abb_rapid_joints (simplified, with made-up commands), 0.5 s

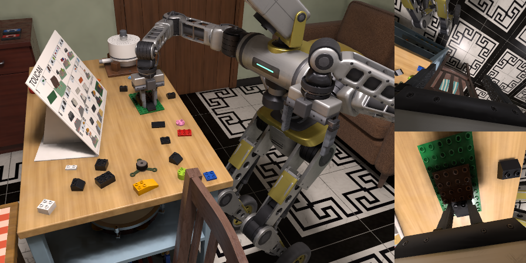R joints 94 77 -94 120 -90 89 -37, 360 -328 844, 0 0 -100, -98 18 0, 31. L joints 154 76 -117 127 -56 109 -126, 270 299 1026, 0 0 -100, 0 100 0, 110. Torso joints 300. Base. Camera 877 692 1509, -48 -66 -57, -82 58 2
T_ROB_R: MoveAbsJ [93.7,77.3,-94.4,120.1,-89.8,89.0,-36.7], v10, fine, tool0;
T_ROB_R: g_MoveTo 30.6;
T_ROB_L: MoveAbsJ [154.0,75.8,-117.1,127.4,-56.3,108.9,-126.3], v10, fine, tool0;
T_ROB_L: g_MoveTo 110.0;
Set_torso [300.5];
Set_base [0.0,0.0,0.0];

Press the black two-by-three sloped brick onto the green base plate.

T_ROB_R: MoveAbsJ [93.6,77.3,-94.4,120.0,-89.7,88.9,-36.7], v10, fine, tool0;
T_ROB_R: g_MoveTo 41.6;
